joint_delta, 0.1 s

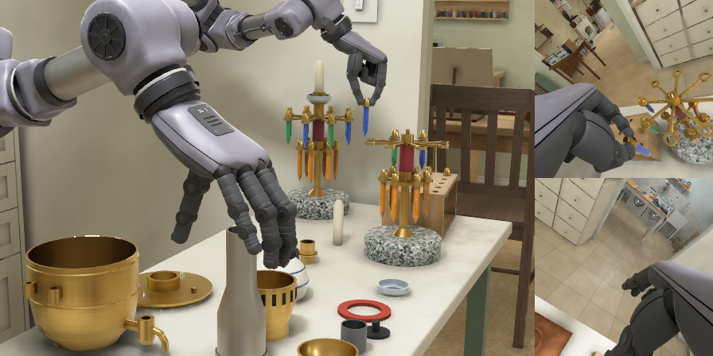R joints 25 25 86 26 -74 -2, 600 -439 270, 0 0 -100, 100 0 0, 96, tips 15 -12 123, 26 105 124, 5 106 125, -16 106 122, -40 102 103. L joints -18 50 130 14 -83 65, 395 450 299, 1 1 -100, -81 -59 -1, 0, tips 14 -36 124, 21 -56 125, 5 -45 63, -12 -42 56, -28 -40 51. Torso joints 706. Base. Camera 989 -1107 506, -45 86 -22, 88 47 1

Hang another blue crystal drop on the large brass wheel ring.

R500499500500500500500 L622346488436389361500t503488496i499512495m500500500r500500500l500500500 B500500500
